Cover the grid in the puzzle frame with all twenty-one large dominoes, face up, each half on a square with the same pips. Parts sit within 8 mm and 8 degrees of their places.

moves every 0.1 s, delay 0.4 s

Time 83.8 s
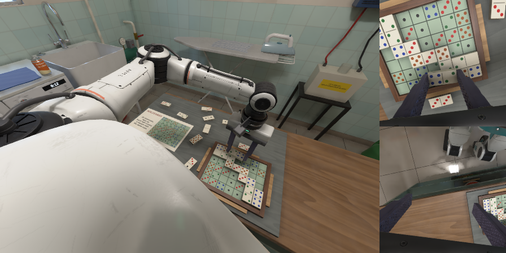C545 R579568235500600500433500574128e610513168 L548620323500600501417499555059e477541345 E549546

hold
Re501496500 L500505500e502499499
L500510500
L499510500
L497508500
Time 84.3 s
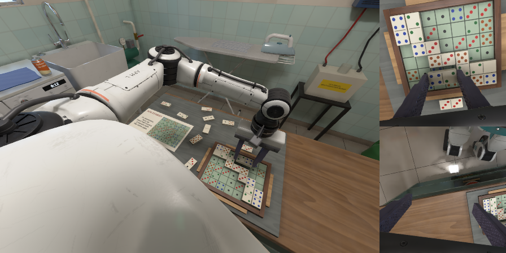C545 R579568235500600500433500574128e610513168 L553621319500600500412500547059e483541344 E549546

L498504500502500502500
L499502499503500505500
L500501499504500507500
L500502499504500507510
L500501500502500505500
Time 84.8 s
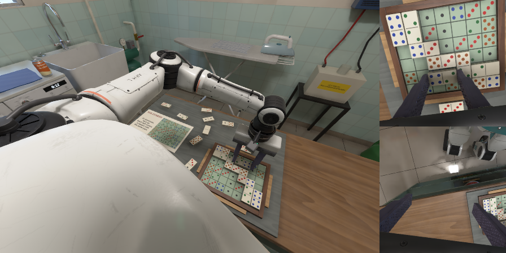C545 R579570235500600500433500574128e610514168 L552626318500600500412500547059e483544343 E549546

hold
hold
hold
hold
L500494500500500499500
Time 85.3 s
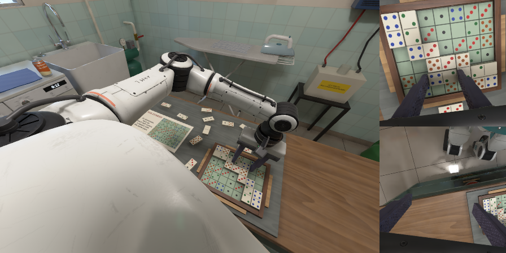C545 R579570235500600500433500574128e610514168 L552627318490599505413488547069e490544340 E549546

L500488502499500498500
L500488511499498497500
L500490523499497498500
L499492537499496499500
L498493548499495498500e483493507
L498496555500494497500
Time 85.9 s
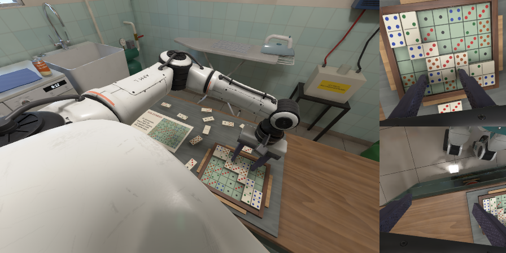C545 R579570235500600500433500574128e610514168 L552625319491599505412490547069e489543341 E549546

L497499558500493498500
L498502559499493498500
L498504558499493497500
L498505555500494497500
L498505550500495498500
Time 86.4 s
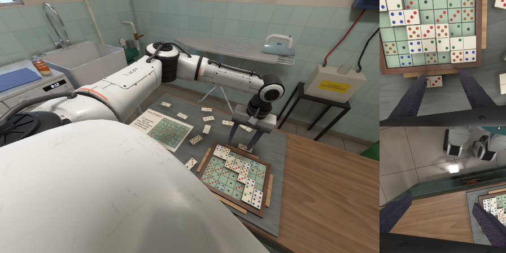C545 R579569235500600500433500574128e610514168 L551619340495600503408494539069e481539344 E549546

L499505537500496499500
L500503524501497499500e508500496
L500502512
hold
hold
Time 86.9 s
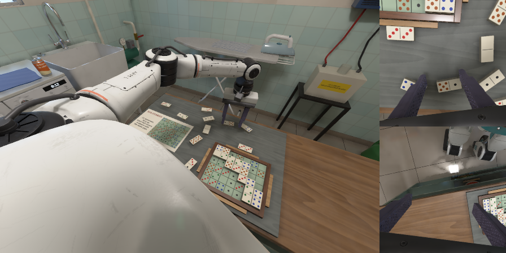C545 R579569235500600500433500574128e610514168 L550621371499600500404499528069e481543344 E549546

hold
hold
hold
L500509500
L500517500
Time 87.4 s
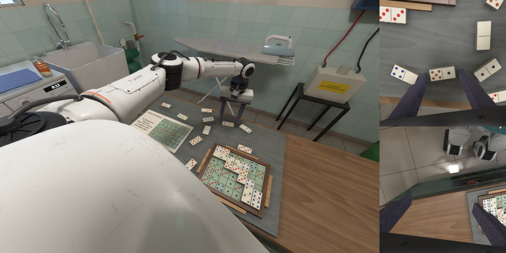C545 R579571235500600500433500574128e610514168 L549624378500600500403500525069e484545343 E549546

L500517500
L501512500500499500486
L501506500
hold
hold
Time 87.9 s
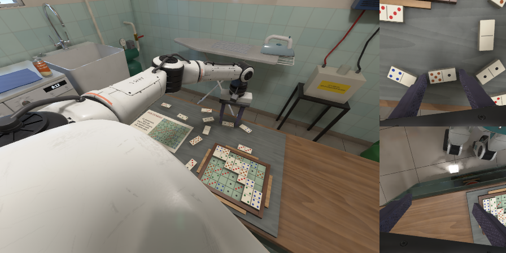C545 R579571235500600500433500574128e610514168 L549628378500600500403500525069e484546343 E549546

hold
hold
L500498500
L500487500
L500477498500501500500
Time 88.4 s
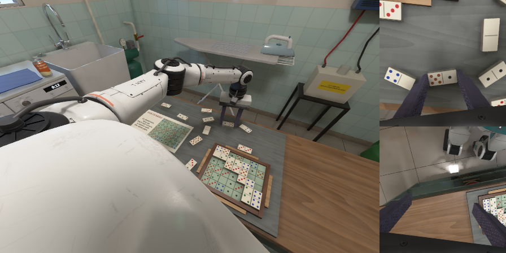C545 R579571235500600500433500574128e610514168 L549631378500600500403500524059e485548342 E549546

L500479488500502500500
L500487475499503500500
L500491461499506500500e483491506
L500494449500507500500e483491505
L500498441499508500500e489495504
L500501439499509500500
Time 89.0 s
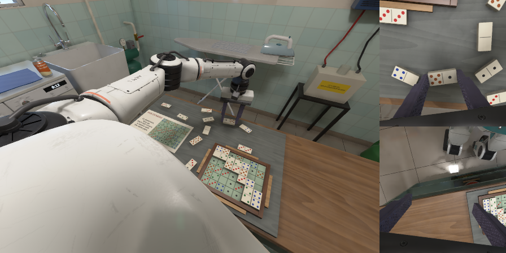C545 R579571235500600500433500574128e610514168 L549624375500600501403500526059e482545343 E549546

L499504442499508501500
L500503448499507501500
L500504459499506501500
L500503474499504500500
L500502488
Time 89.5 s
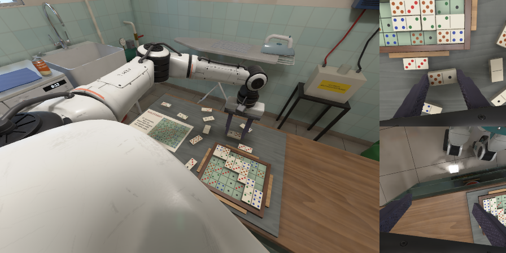C545 R579569235500600500433500574128e610514168 L550620348501600501408500539059e475540346 E549546

hold
L501500499
hold
hold
hold
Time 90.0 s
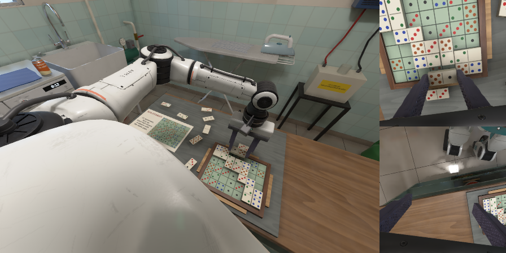C545 R579569235500600500433500574128e610514168 L550621329500600500412500547059e477541345 E549546

L500505500
L500510500
L498510499
L497507498
L497503499501500502500
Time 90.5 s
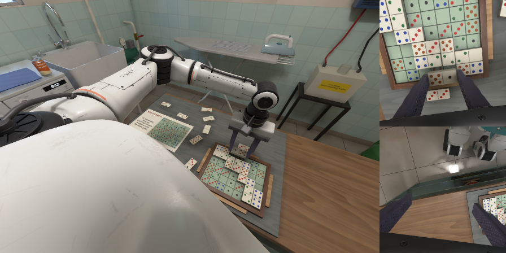C545 R579569235500600500433500574128e610514168 L550622329500600500412500547059e477541345 E549546

L499502500503500505500
L500502500504500507500
L500502500504500507510
L500501500503500504500
Le506495498
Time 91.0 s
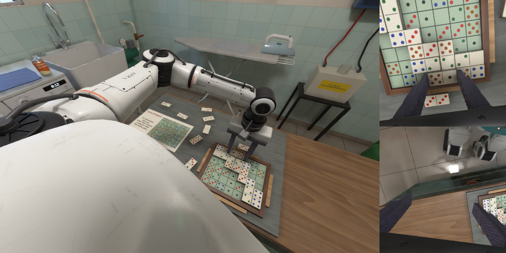C545 R579569235500600500433500574128e610514168 L549626328498600501412498547059e478543345 E549546

hold
hold
L500500500
hold
hold
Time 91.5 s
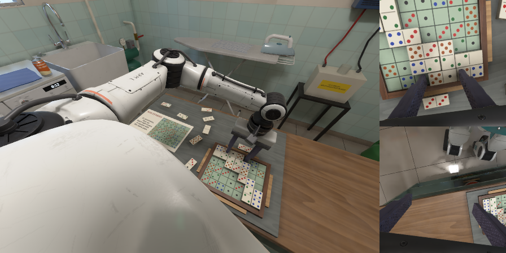C545 R579570235500600500433500574128e610514168 L549627328490599506412488547069e485543343 E549546

hold
L500494500499500499500
L499489501498501498500
L493489508
L484491517
L474492528499501499500
L466493536499502498500
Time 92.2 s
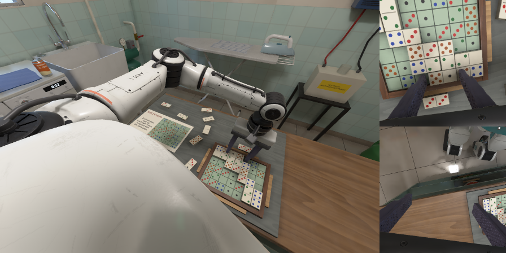C545 R579570235500600500433500574128e610514168 L549626328491599506412489547069e484542343 E549546

L462495541499502499500
L460497543499502499500e455496504
L460499543499502499500e457495502
L459501543499502499500e460499498
L459502544499502499500e464501497
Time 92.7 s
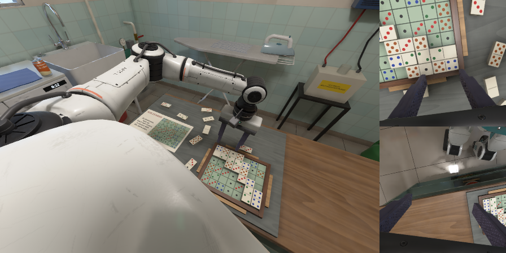C545 R579570235500600500433500574128e610514168 L538621340494600504413493549069e469540347 E549546

L459502544500502499500e467500495
L460503543500502499500e473502495
L461504543499502499500e478501495
L462504541499502499500e482500495
L466504537500502499500
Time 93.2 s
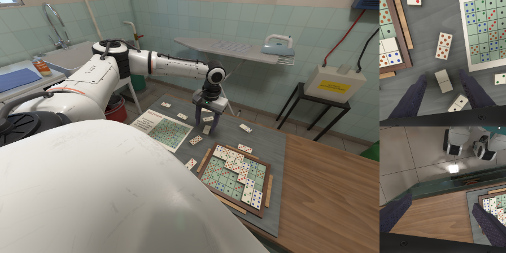C545 R579570235500600500433500574128e610514168 L515621364497600501415496553069e445539347 E549546

L474503527
L483502518501501499500
L492500509
L498500503
hold
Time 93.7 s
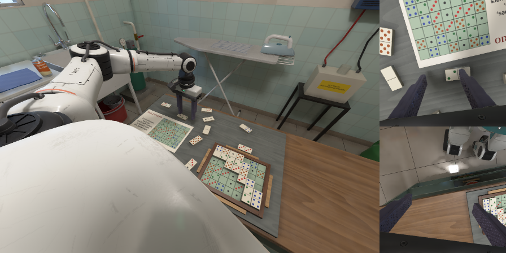C545 R579570235500600500433500574128e610514168 L494623386500600500417500556069e434540345 E549546

hold
hold
hold
L500509500
L500518499
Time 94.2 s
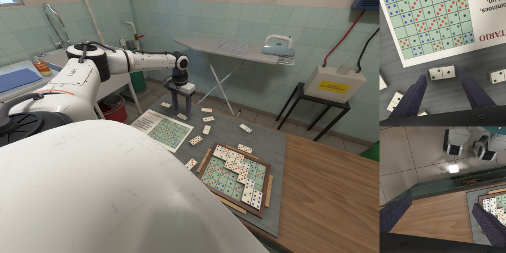C545 R579570235500600500433500574128e610514168 L489623391501600500418500557069e432540344 E549546

L500518499
L500512500500500500486
hold
L500501500
hold
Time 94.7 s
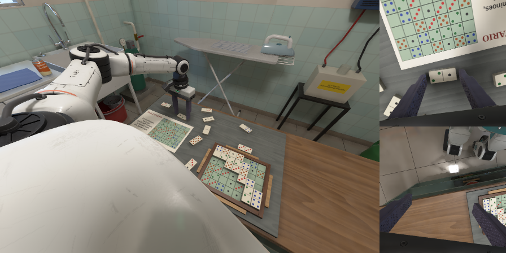C545 R579570235500600500433500574128e610514168 L490628391500600500418500557069e433541344 E549546

hold
hold
L500498500
L500488500
L501478499
L506480489500499501500
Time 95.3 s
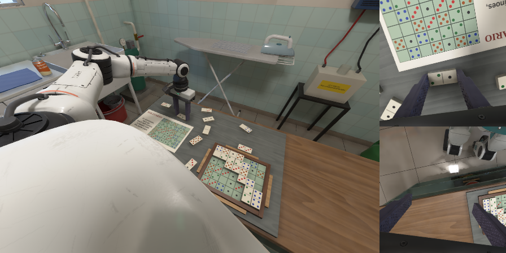C545 R579570235500600500433500574128e610514168 L490630391500600500418500557059e434542344 E549546

L512488477
L520493465499499500500
L525494454499498500500e500494501
L528495447500497500500
L530497444499497500500
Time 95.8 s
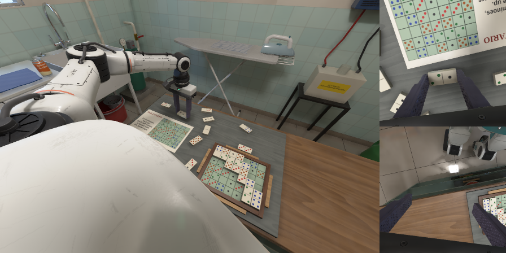C545 R579570235500600500433500574128e610514168 L492623388500600501417499556059e432541344 E549546

L530500443498498500500
L531501444499498499500
L531502444499498499500e525501506
L530503444499497500500e534501506
L528504447e536501505
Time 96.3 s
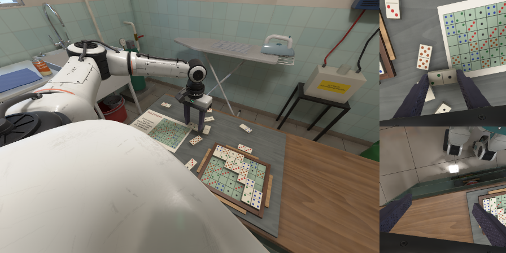C545 R579570235500600500433500574128e610514168 L506620361499600501415499552059e433539345 E549546

L525504452499498500500
L519502465
L512501477500499499500
L506501488
hold
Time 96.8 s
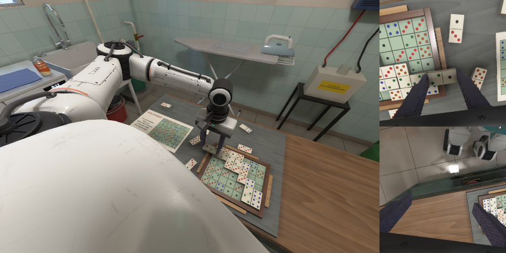C545 R579570235500600500433500574128e610514168 L523622331499600501413499549059e449540348 E549546

L500500500499500500500
L500500501
hold
hold
L500505500
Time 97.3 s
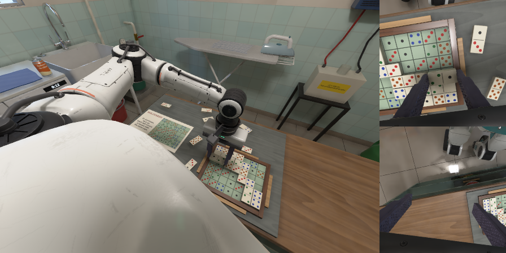C545 R579570235500600500433500574128e610514168 L527623322500600500412500548059e458541348 E549546

L500510500500501500500
L502509500
L504506500
L503504500499500498500
L501502501498500496500
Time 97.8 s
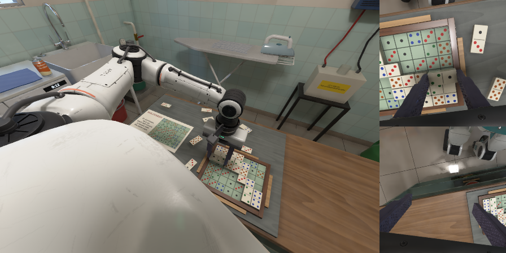C545 R579570235500600500433500574128e610514168 L527624322500600500412500548059e458542348 E549546

L499502501497500494500
L499502501496500493510
hold
hold
hold
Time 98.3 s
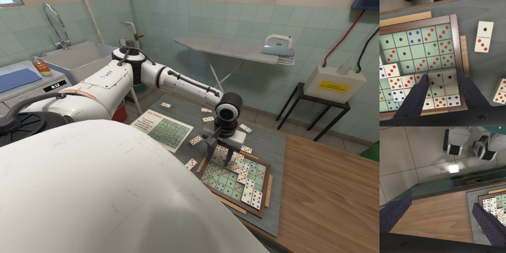C545 R579570235500600500433500574128e610514168 L528627322504600498413505548059e457543348 E549546

hold
hold
hold
hold
L500494500501500501500
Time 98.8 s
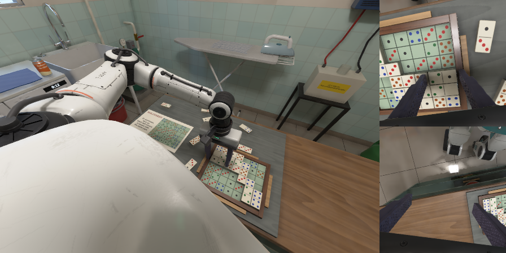C545 R579570235500600500433500574128e610514168 L528627322509599495413510548069e452544348 E549546

L497489501
L488488501501501502500
L477490502501503502500
L464491504501505501500
L452493506501506501500
L445496507501507502500
L443499506501508503500
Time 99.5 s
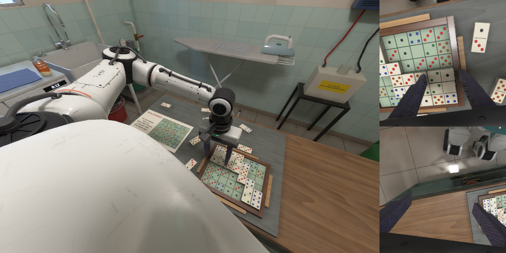C545 R579570235500600500433500574128e610514168 L526624323507600496413508549069e450543348 E549546

L443502506501508503500
L443504506502507503500
L446505506502506503500
L451505505501506503500
L463505504500505502500e470498473
